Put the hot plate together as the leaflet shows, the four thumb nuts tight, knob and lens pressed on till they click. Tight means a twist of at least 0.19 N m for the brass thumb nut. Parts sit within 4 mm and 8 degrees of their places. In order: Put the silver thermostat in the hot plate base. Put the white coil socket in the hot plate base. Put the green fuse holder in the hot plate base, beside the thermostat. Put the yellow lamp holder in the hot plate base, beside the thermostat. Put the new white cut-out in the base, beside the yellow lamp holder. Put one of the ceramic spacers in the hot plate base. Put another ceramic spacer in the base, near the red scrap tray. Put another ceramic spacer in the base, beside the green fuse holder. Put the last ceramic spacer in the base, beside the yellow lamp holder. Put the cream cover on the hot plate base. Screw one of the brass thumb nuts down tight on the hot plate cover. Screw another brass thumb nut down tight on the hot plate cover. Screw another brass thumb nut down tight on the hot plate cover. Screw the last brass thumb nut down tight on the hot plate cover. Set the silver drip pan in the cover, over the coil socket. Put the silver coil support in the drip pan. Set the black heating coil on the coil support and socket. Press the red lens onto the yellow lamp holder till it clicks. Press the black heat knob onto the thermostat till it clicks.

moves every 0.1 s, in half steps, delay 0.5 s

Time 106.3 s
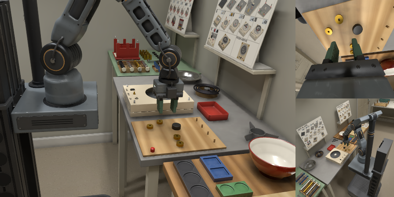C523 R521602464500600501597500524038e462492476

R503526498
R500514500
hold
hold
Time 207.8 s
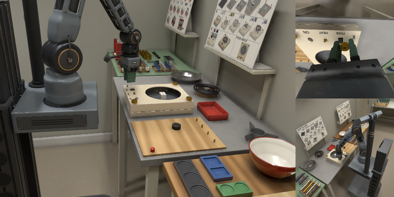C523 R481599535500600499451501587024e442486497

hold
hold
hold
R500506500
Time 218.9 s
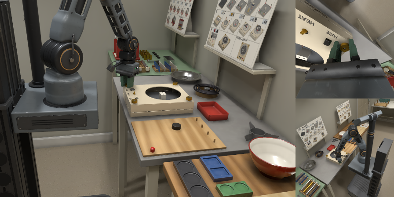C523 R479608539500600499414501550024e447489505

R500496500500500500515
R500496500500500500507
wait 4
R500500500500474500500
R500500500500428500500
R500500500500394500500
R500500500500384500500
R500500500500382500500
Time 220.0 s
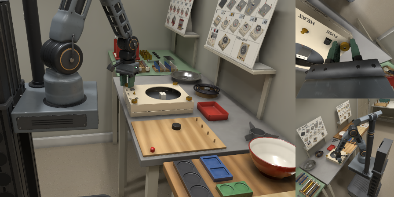C523 R479608539500600499414501550031e446489505

R499500498500382500500
R499500498500382500500
R500500500500384500500
R500500500500384500500
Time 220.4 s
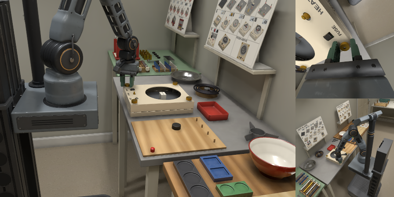C523 R479608539501600499400501508031e446489505

R500500500500382500500
R500500500500382500500
R500500500500382500500
R502500499500382500500
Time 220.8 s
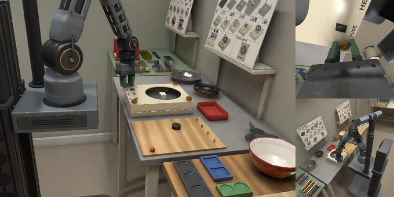C523 R479608539501600500429500430031e446489504

R502500499499382498500
R500500500499382498500
R500500500500382500500
R500498500500384500500
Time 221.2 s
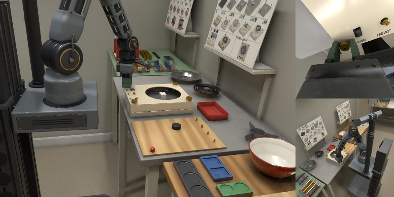C523 R479608539500600501506501400031e446489504

R500498500500384500500
R500500500500382500500
R500500500500382500500
R500500500499382498500
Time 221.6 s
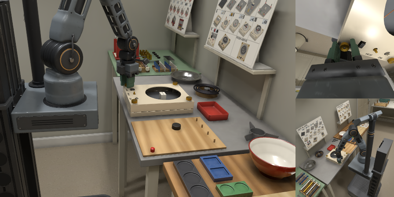C523 R479608539501600500580500439031e446489504

R500500500499382498500
R500500500500408500469
R500500500500454500500
hold
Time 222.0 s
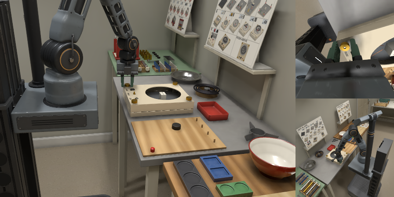C523 R479608539500600501598500520031e446489504

hold
hold
hold
hold
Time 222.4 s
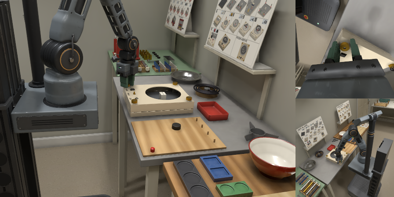C523 R479608539500600500554500584031e446489505

hold
R500500500500526500500
R500500500500570500500
R500500500500604500500
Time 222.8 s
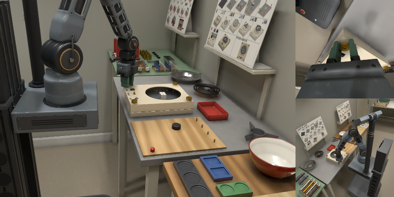C523 R479608539500600500550500587024e446489505

R500500500500616500500
R500500500500618500500
R500500500500618500500
R500500500500618500500
R500500500502618499500
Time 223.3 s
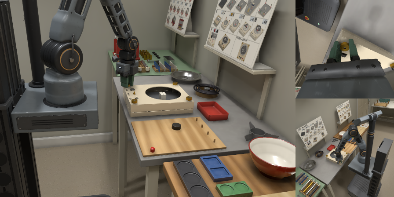C523 R479608539500600500568500573024e446489505

R500500500502618499500
R500500500500618500500
R499500498501618502500
R500500500501616502500
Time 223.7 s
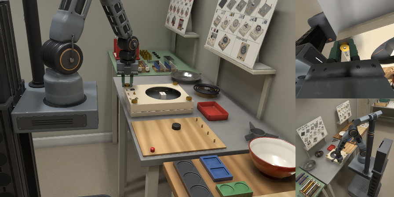C523 R479608539500600500600500497024e446489505

R500498500500616500500
R500498500500618500500
R500498500500618500500
R500498500500618500500
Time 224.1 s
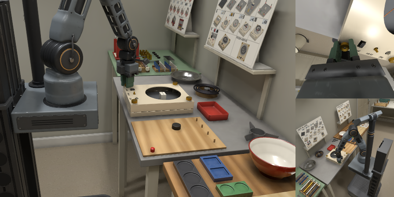C523 R479608539501600500563500422024e446489504

R500498500500618500500
R500498500500618500500
R500498500500618500500
R500498500502618499500
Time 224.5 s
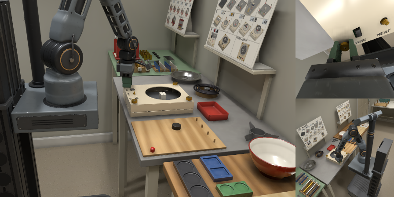C523 R479608539501600500483500401024e446489504

R500498500500618500500
R500498500500618500500
R500498500500592500500
R500498500500546500500
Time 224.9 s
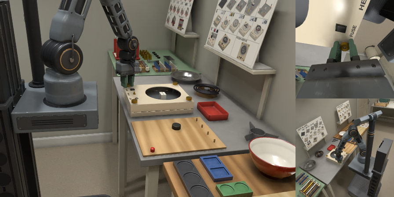C523 R479608539500600499414500448024e446489505

hold
hold
R500498500500500500514
R500498500500500500507
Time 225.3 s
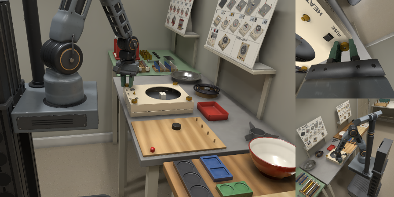C523 R479608539500600499405500531024e446489505

hold
hold
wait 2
R500500500500492500500
R500500500500452500500
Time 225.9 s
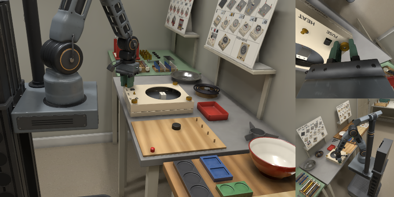C523 R479608539500600499413500550024e447489505

R500500500500410500500
R500500500500388500500
R500500500500382500500
R500500500500382500500
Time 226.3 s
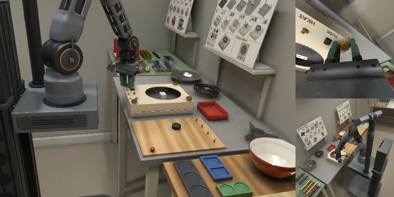C523 R479608539500600499413500550031e446489505

R500500500500382500500
R500500500500382500500
R499500498500382500500
R499500498500382500500
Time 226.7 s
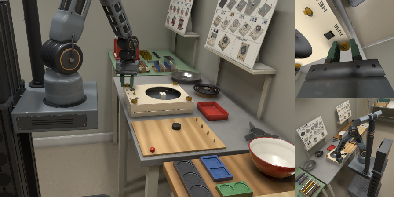C523 R479608539500600499400500498031e446489505

R500500500500382500500
R500500500500384500500
R502500499500384500500
R502500499500382500500
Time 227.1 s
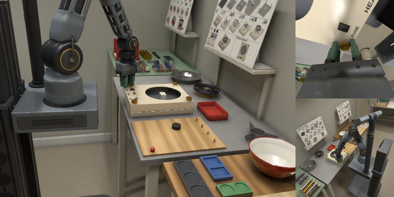C523 R479608539501600500436500423031e446489505

R500500500500382500500
R500500500500382500500
R500500500500382500500
R500500500499382498500
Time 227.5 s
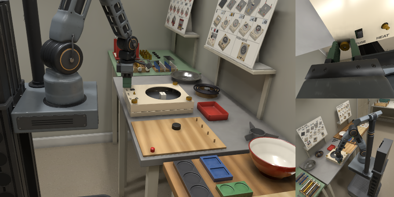C523 R479608539501600500516500401031e446489504

R500500500499382498500
R500500500500382500500
R500500500500384500500
R500500500500384500500
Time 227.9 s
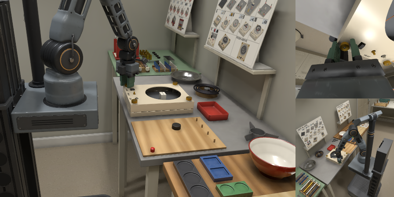C523 R479608539500600501585501448031e446489504

R500498500500390500469
R500498500500430500500
R502500499500472500500
hold
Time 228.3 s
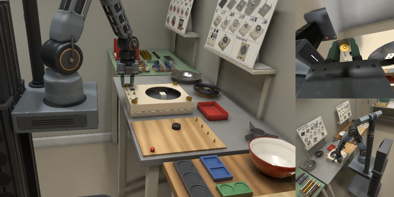C523 R479608539500600500595500531031e446489504

R500500500
hold
R500500500500510500500
R500500500500548500500
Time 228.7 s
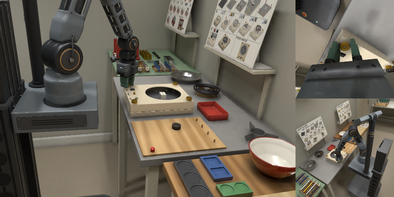C523 R479608539499600500552500586031e446489504

R500500500500590500500
R500500500500612500500
R500500500500618500500
R500500500500618500500
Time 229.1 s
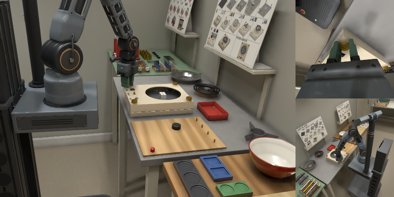C523 R479608539499600500549500587024e447489504

R500500500500618500500
R500500500500618500500
R500500500500618500500
R500500500500618500500
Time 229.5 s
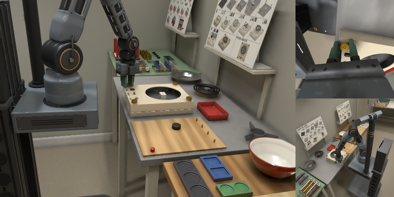C523 R479608539499600500587500549024e447489504

R500500500500618500500
R500500500500618500500
R500500500500618500500
R500500500500618500500
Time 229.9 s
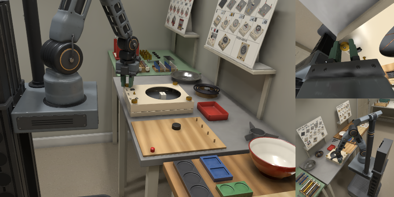C523 R479608539500600500594500466024e446489504

R500498500500618500500
R500498500500616500500
R500498500500616500500
R500498500500618500500
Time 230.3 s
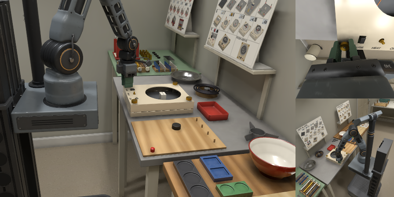C523 R479608539501600500535500406024e446489504

R500498500500618500500
R500498500500618500500
R500498500502618499500
R500500500502618499500
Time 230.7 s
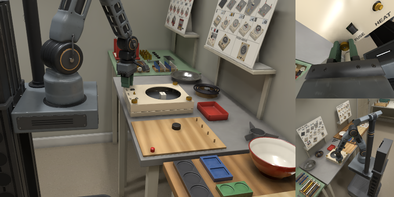C523 R479608539501600500453500412024e446489505

R500500500500610500500
R500500500500572500500
hold
R499500498500506500500
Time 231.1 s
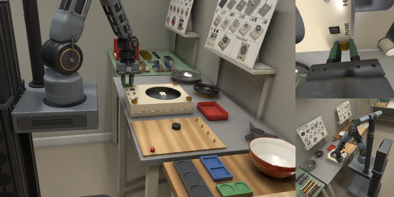C523 R479608539500600499402500478024e446489505

hold
R499500498500502500515
R499500498500500500507
hold
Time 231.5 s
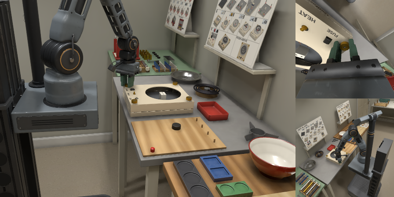C523 R479608539500600499412500548024e446489505

hold
hold
hold
R500500500500494500500
R500500500500458500500
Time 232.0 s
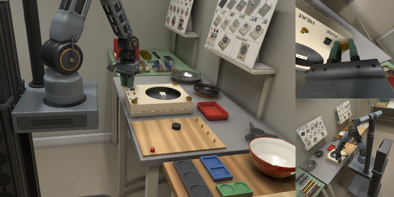C523 R479608539500600500413500550024e446489505

R500500500500416500500
R500500500500396500500
R500500500500392500500
R500498500500392500500
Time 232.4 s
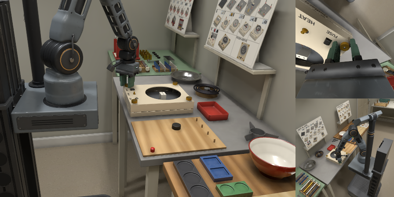C523 R479608539500600499413500550031e446489505

R500498500500392500500
R500500500500392500500
R500500500500400500469
R502500499500436500500
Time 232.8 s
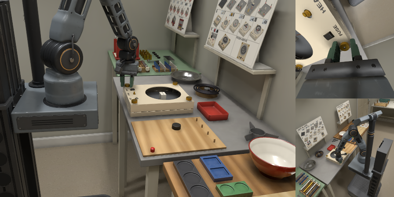C523 R479608539500600499400500502031e446489505

hold
R500500500
hold
hold
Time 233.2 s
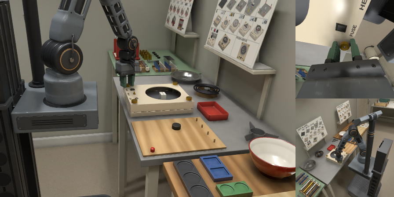C523 R479608539501600500428500431031e446489504

R500500500500506500500
R500500500500534500500
R500500500500560500500
R500500500500546500500
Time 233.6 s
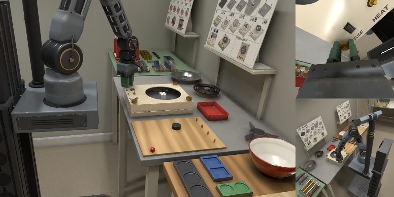C523 R479608539501600500450500413024e446489504

R500500500500518500500
R500500500500504500500
hold
hold
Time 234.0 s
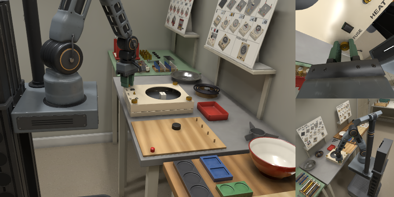C523 R479608539501600500438500422024e446489504

hold
hold
R500502500
hold
